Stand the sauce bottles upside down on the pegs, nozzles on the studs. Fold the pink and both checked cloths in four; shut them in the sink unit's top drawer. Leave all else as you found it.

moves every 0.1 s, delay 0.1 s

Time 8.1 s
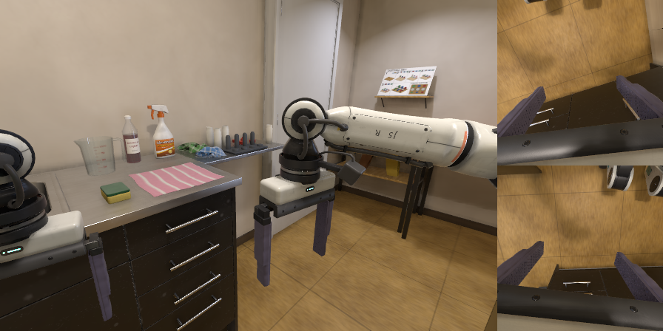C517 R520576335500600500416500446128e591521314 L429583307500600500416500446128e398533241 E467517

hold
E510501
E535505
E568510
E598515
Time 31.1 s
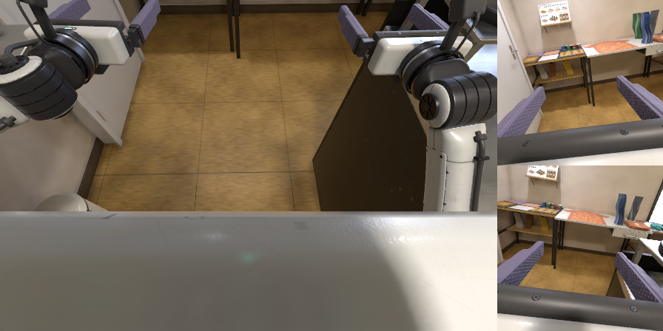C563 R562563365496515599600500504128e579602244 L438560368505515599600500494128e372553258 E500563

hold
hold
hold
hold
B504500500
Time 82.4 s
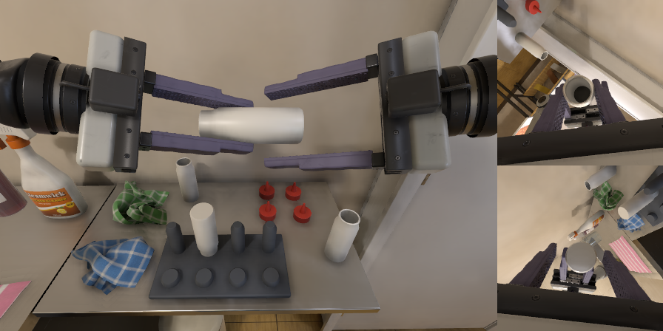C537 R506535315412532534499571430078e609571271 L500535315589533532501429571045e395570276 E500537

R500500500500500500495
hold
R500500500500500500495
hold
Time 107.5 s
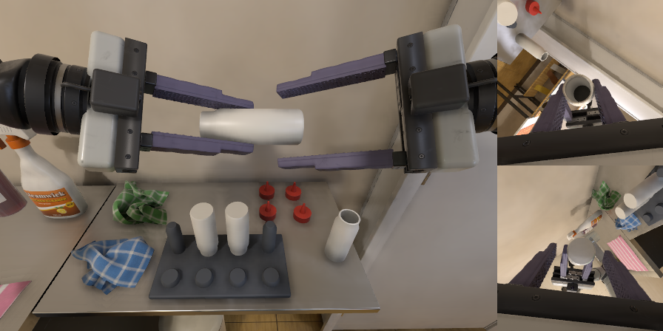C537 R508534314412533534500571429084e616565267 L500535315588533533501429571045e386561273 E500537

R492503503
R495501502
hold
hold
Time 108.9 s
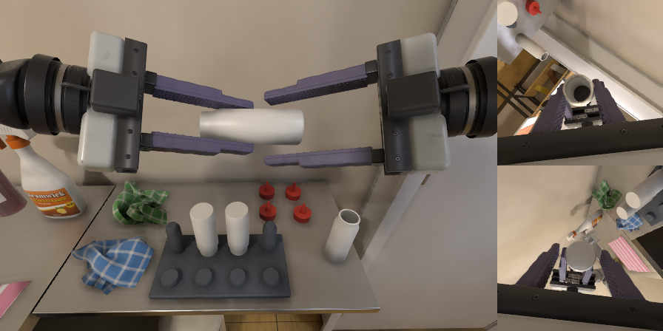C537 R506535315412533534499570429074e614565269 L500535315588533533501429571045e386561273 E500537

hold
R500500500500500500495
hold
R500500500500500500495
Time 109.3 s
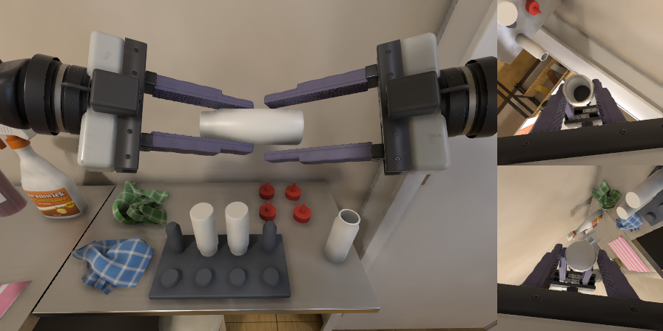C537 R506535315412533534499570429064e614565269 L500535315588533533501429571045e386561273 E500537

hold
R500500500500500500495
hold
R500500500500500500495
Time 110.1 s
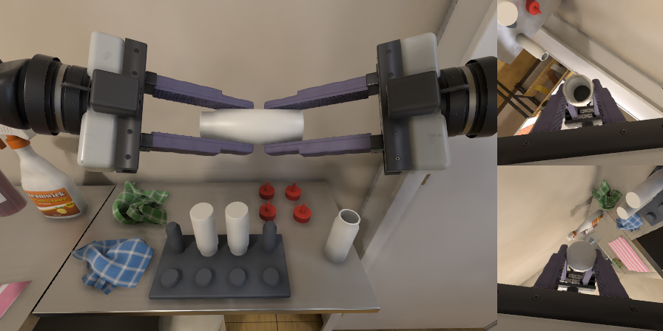C537 R506535315412533534499571429045e614565269 L500535315588533533501429571045e386561273 E500537

hold
R500500500500500500495
hold
hold
L500500500500500500531
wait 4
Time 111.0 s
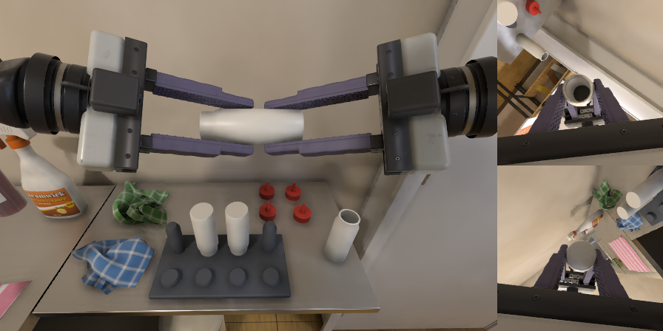C537 R506535315412533534499571429045e614565269 L500535315588534533501429571072e386561273 E500537

hold
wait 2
L497499499
L494497498
L488495496
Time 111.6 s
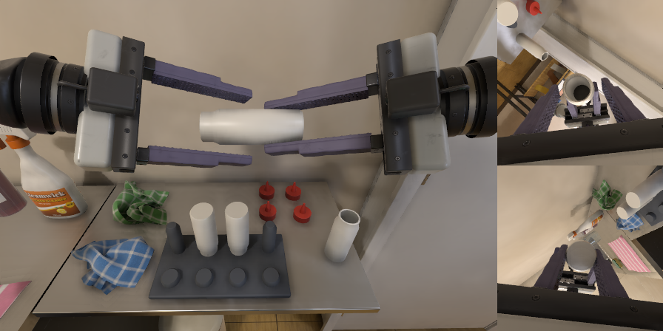C537 R506535315412533534499571429045e614565269 L498534314588533533501429571076e385560272 E500537

L482494494
L476492491
L472490490500500500504
R500501500502499498500 L470490490
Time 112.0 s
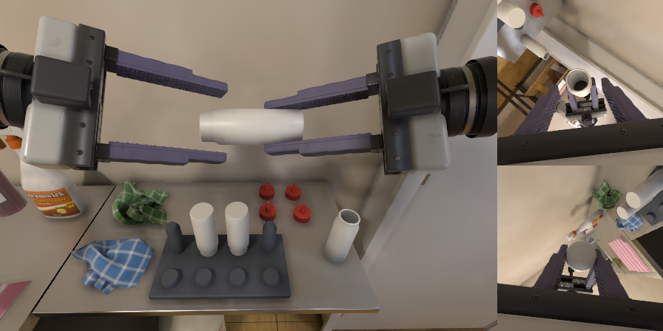C537 R506535315412533534499571429045e614565269 L488531311588533533500429571076e379559265 E500537

R500502500503497497500 L470491491500500500507
R500503500505495496500 L474493494
R500504501506494495500 L480496496500500500509e490496483
R500505501508492493500 L487498498e493497487
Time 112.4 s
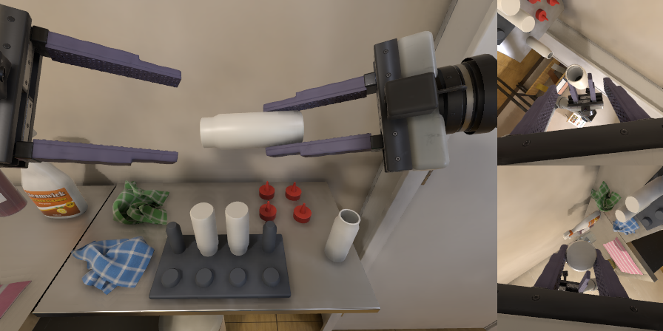C537 R506536315412536530508575435045e613565270 L477528308588533533500429570085e372557255 E500537

R499506500509491492500 L492499499e496498492
R499506501510490492500
R500506501510490491500
R501507501510490491500
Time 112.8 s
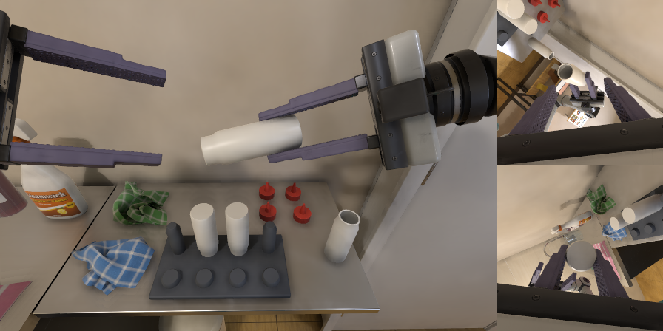C537 R505539315413543523527582449045e610564274 L475528307588533533500429570085e371557253 E500537

R501506501510490491500
R500506501510490491500
R500507501510490491500
R501507502510490491500
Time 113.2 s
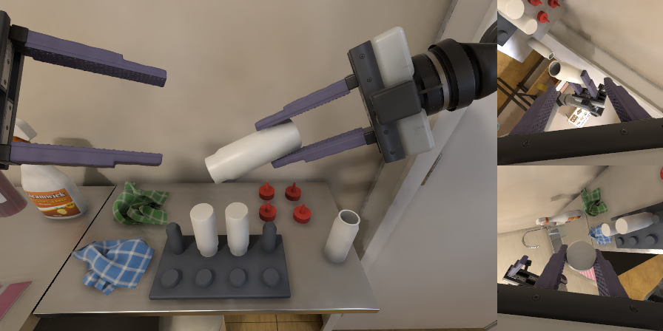C537 R506542316416552517546583468045e607561277 L475528307588533533500429571085e371557253 E500537

R501506502511490491500 L500499500
R500506501511490491500
R500507501510490492500
R501507502510490492500
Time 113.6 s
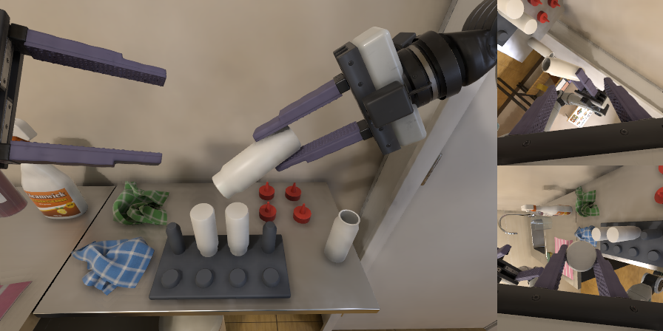C537 R506546316422562512561579492045e604558281 L475528307588533533500429571085e371557253 E500537

R502506502510490491500
R501506502510490491500
R500506502510490491500
R501506503510490491500
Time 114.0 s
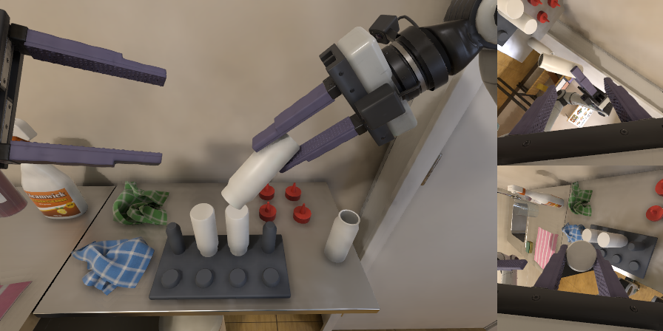C537 R506548317429569511570570512045e601554284 L475528307588533533500429571085e371557253 E500537

R502507503510490491500
R501506502511490491500
R501506502511490491500
R501506503510490491500
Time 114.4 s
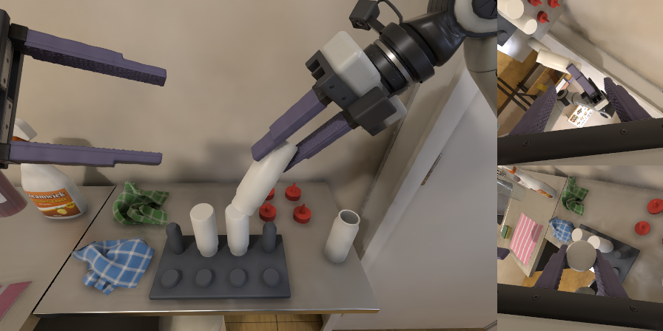C537 R507551318437577512576556534045e598551286 L475528307588533533500429571085e371557253 E500537

R501506503510490491500
R502505503510489492500
R502506503510489492500
R501506503510490491500
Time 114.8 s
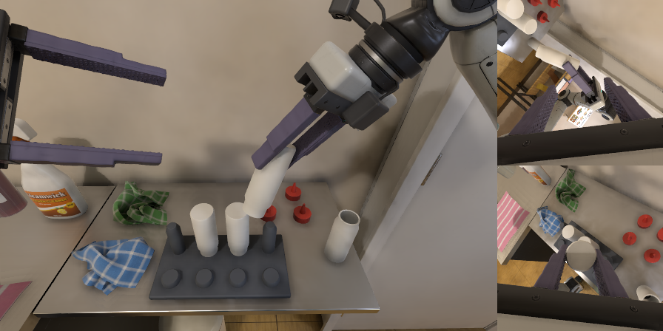C537 R508554320446583515575539554045e596548288 L475528307588533533500429570085e371557253 E500537

R501505503510490491500
R501506503510490491500
R501506504511490491500
R501506503510490492500
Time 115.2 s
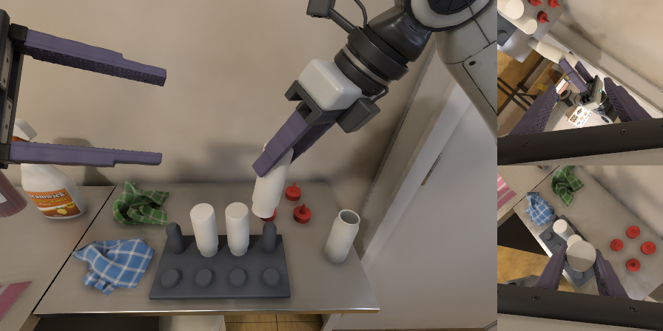C537 R508556321455587521569519570045e594546290 L475528307588533533500429571085e371557253 E500537

R501507503509491492500
R501510503508493493500
R501512502506494495500
R501514502504495497500
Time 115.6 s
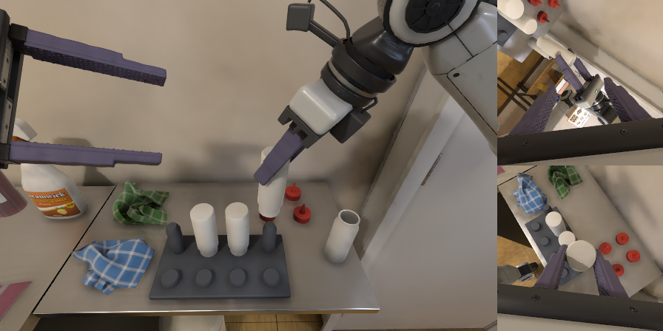C537 R508561322461588526561503579045e593546290 L475528307588533533500429571085e371557253 E500537

R501515501503497498500
R500515500
R500513500501499499500
R500509500
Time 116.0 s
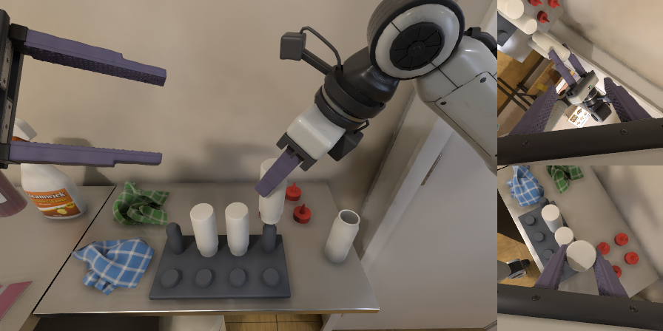C537 R509567323462588528559499581045e595549289 L475528307588533533500429571085e371557253 E500537

R500505500
R500503500
hold
hold
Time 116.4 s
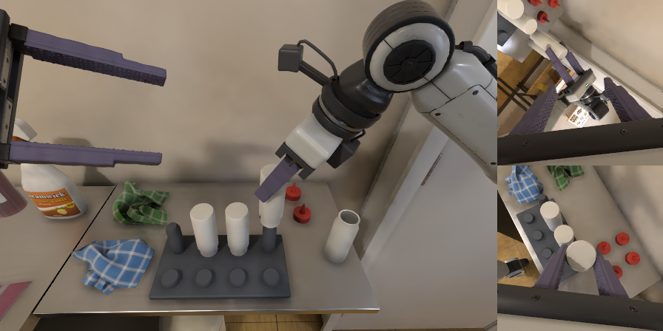C537 R509569323463588528559499581045e595550288 L475528307588533533500429571085e371557253 E500537

hold
R500501500
R500503500
R500505500
R500505500
R500505500
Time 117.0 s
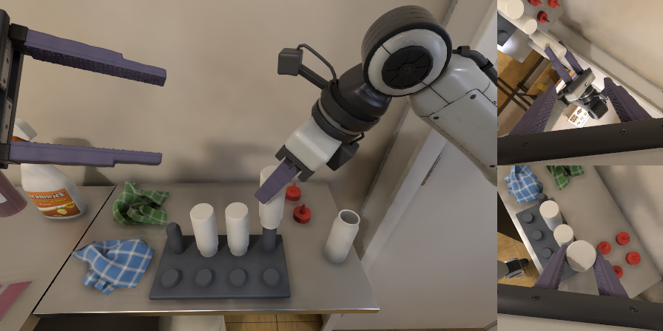C537 R509570323463588528559499581045e595551288 L475528307588533533500429571085e371557253 E500537

R500506500
R500506500
R500505500
R500505500
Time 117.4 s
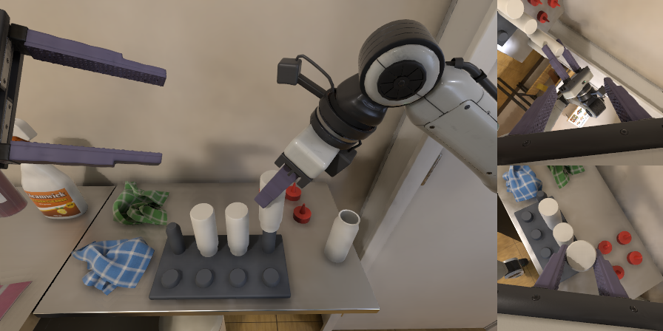C537 R509573323463588528559499581045e596553288 L475528307588533533500429571085e371557253 E500537

R500506500
R500506500
R500505500
R500505500
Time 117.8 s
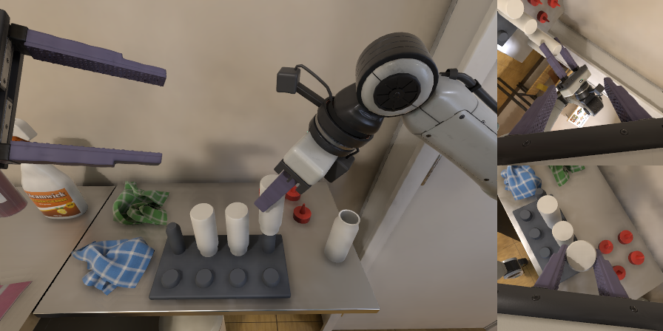C537 R509575323463588528559499581045e596554287 L475528307588533533500429571085e371557253 E500537

R500506500
R501506500
R501505500
R500505500
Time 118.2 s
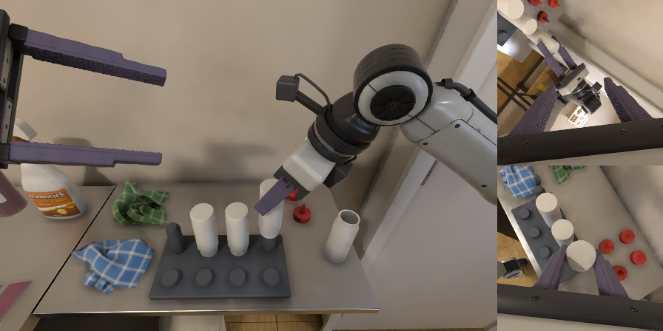C537 R509578323463588528559499581045e597555286 L475528307588533533500429571085e371557253 E500537

R500506500
R500506500
R500505500
R500505500499500500500
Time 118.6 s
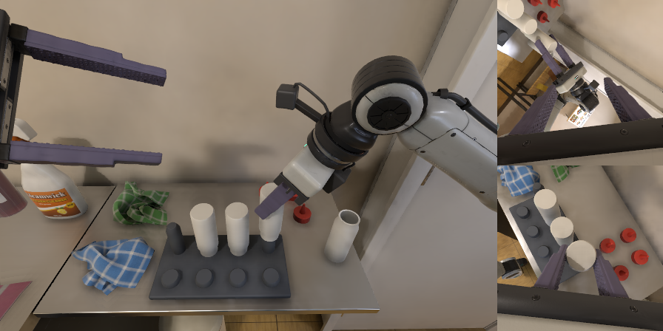C537 R509580323463588528559499581045e597557286 L475528307588533533500429571085e371557253 E500537

R500506500
R500506500
R500505500
R500505500
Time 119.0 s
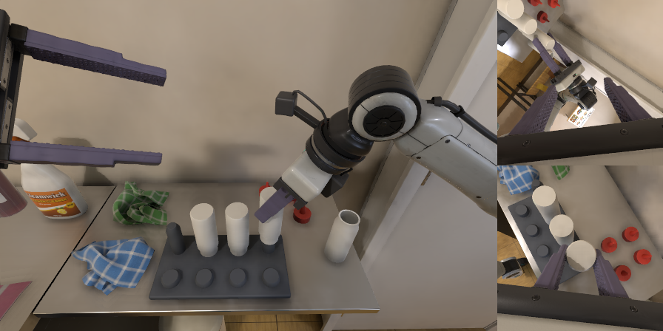C537 R509583323463589527559500581045e598558285 L475528307588533533500429571085e371557253 E500537

R500506500
R500506500
R500505500
R500505500
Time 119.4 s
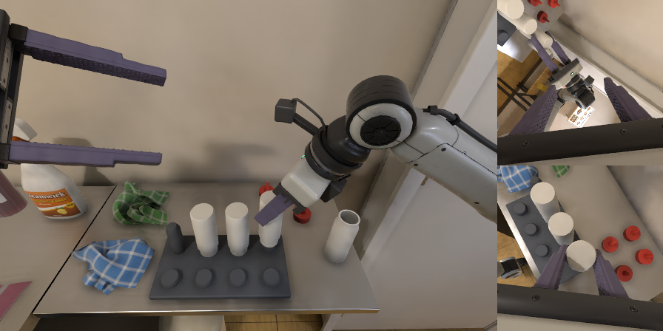C537 R509585323463589527559500581045e598559284 L475528307588533533500429571085e371557253 E500537

R500506500
R500506500
R500505500
R500505500
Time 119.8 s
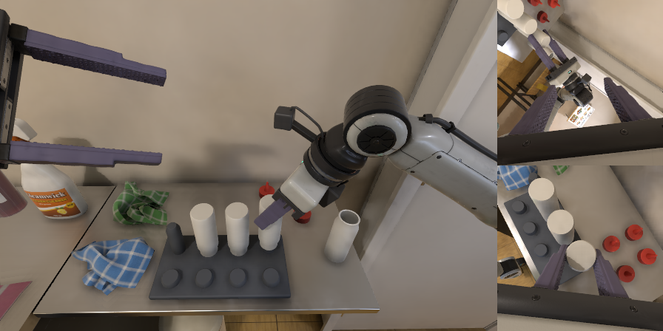C537 R509588323463589527559500581045e598561284 L475528307588533533500429571085e371557253 E500537

R500505500
R500506500
R500506500
R500505500
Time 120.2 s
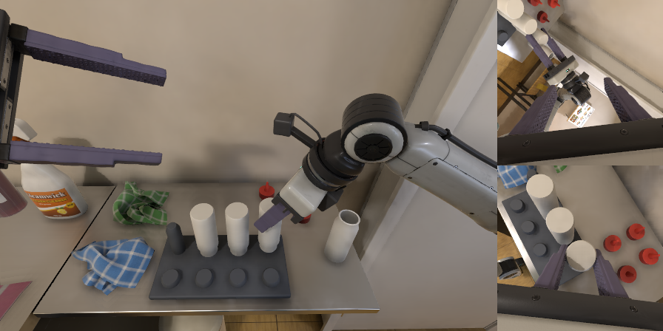C537 R509590323463589527559500581045e599562283 L475528307588533533500429571085e371557253 E500537

R500505500
hold
hold
hold
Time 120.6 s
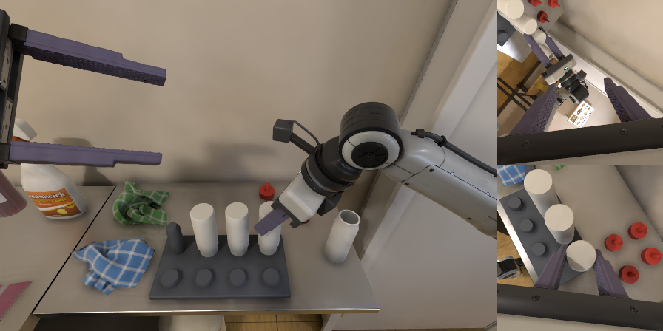C537 R509592323463589527559500581045e599562283 L475528307588533533500429571085e371557253 E500537

R500500499500500501510
hold
R500500500
hold
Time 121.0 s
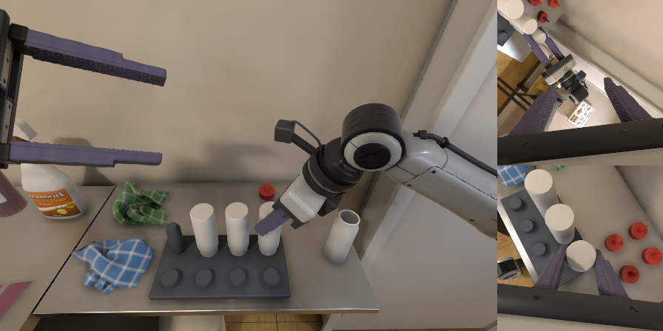C537 R509592323462588527559500581046e600563282 L475528307588533533500429571085e371557253 E500537

hold
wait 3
R500497500
R500493500
R500487500
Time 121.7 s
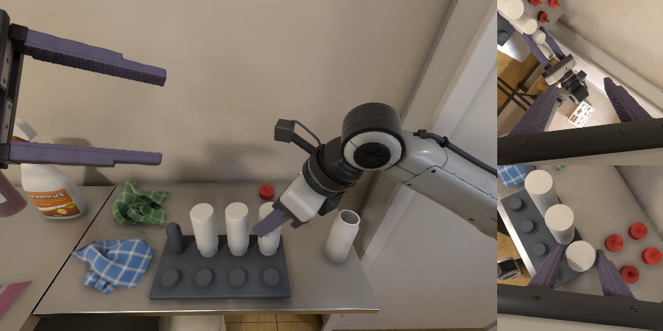C537 R509591323462588527559500581055e599562283 L475528307588533533500429571085e371557253 E500537

R500481500
R500474500
R500470501
R503471500500501499500
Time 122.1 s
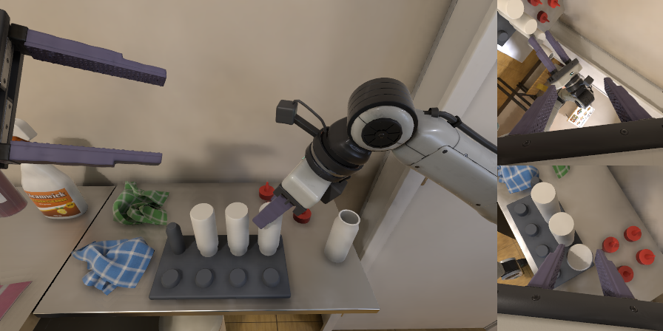C537 R509581323462588527559500581055e598556286 L475528307588533533500429570085e371557253 E500537

R507474500500502499504
R514479500500504500500
R521485500500506500508
R527493499500507500500
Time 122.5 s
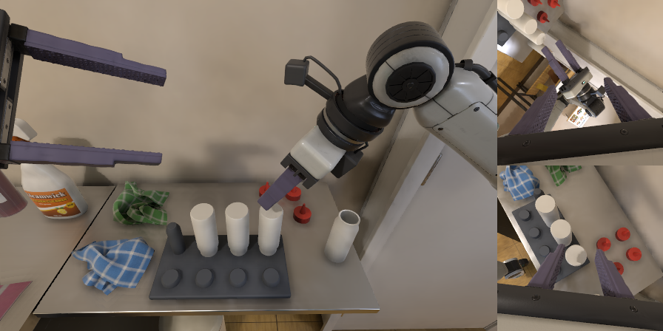C537 R513571323464588529562500578063e600551286 L475528307588533533500429570085e371557253 E500537

R532497499500508500504
R535500499500509500500
R535501499500510500505
R535502499499510500500
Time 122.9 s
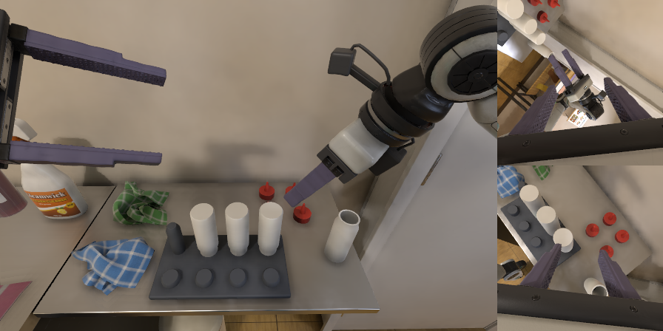C537 R527570322467588534572500570072e610551278 L475528307588533533500429571085e371557253 E500537

R534502499499509500503
R530505499500508499500
R525508499500507499500
R518514499500505500500
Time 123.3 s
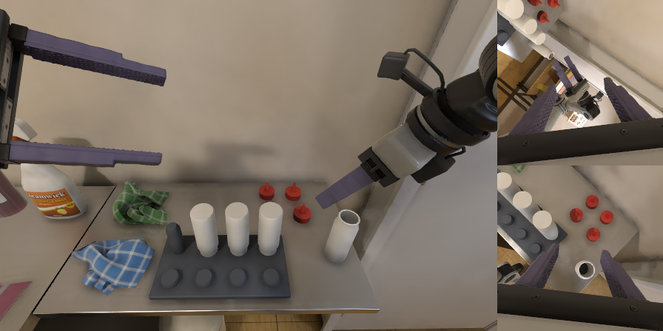C537 R541571322472588538581500559075e619552269 L475528307588533533500429571085e371557253 E500537

R512519500500503500500
R507524500
R502527500
R500528500
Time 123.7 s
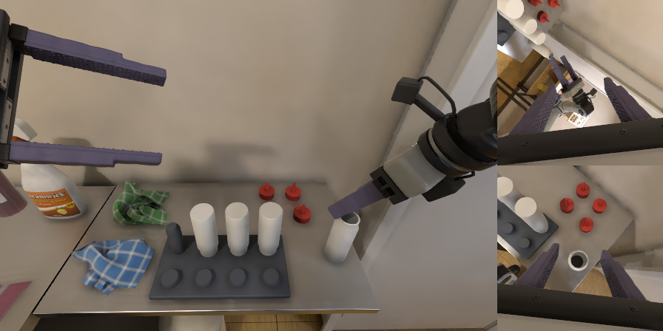C537 R546580322474588539583500556075e623555262 L475528307588533533500429571085e371557253 E500537

R500527500
R500527500
R500526499
R500522499
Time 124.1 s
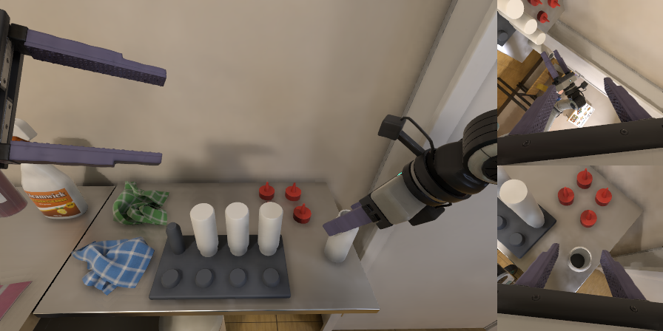C537 R546593321474588539583500556075e624559258 L475528307588533533500429571085e371557253 E500537

R500518500
R500512500
R500507500
hold
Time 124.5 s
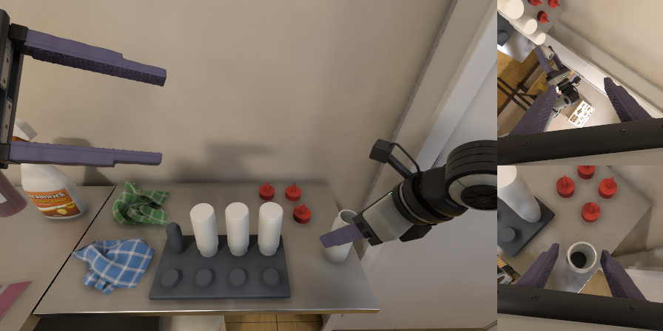C537 R546599321474588539583500556075e625561256 L475528307588533533500429571085e371557253 E500537

R500501500
hold
hold
R500500500500500500495
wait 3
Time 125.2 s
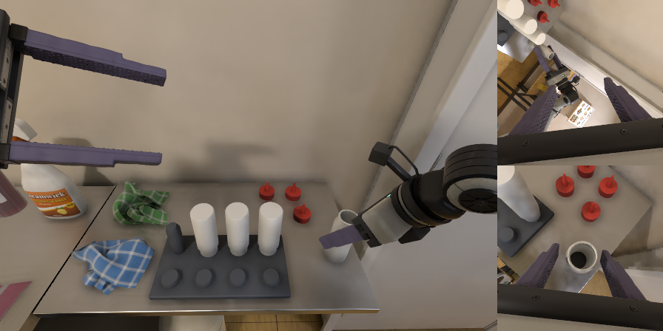C537 R546600321474588539583500556070e625561256 L475528307588533533500429571085e371557253 E500537

R500500500500500500495
hold
R500500500500500500495
hold
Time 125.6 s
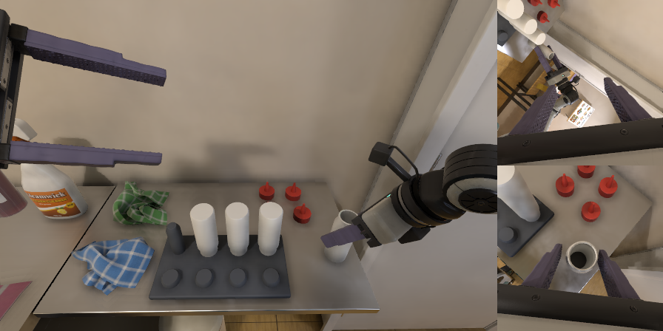C537 R546600321474588539583500556059e625561256 L475528307588533533500429571085e371557253 E500537

R500500500500500500495
hold
R500500500500500500495
hold
